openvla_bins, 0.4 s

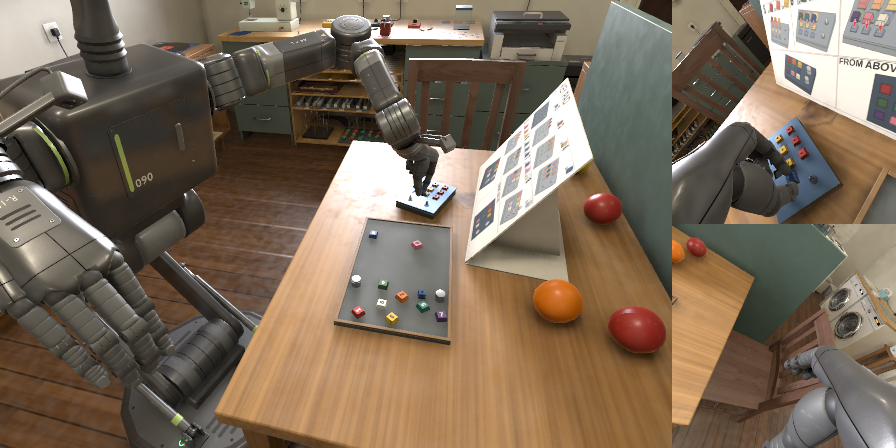R -198 87 349, 4 80 60, 87 27 -42, 96, tips 15 -12 123, 21 106 124, 4 106 125, -13 107 122, -28 104 102. L 205 -85 936, 4 81 59, -63 48 -61, 1, tips 15 -35 125, 16 -59 125, 6 -44 72, -9 -40 64, -22 -39 57. Camera 560, -4 -80 -60

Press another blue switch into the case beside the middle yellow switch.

128 127 128 128 128 128 255 128 128 128 128 128 128 128 128 128 128 128 128 128 128 128 136 110 168 129 123 124 0 128 128 128 128 128 128 128 128 128 128 128 128 128 128 128
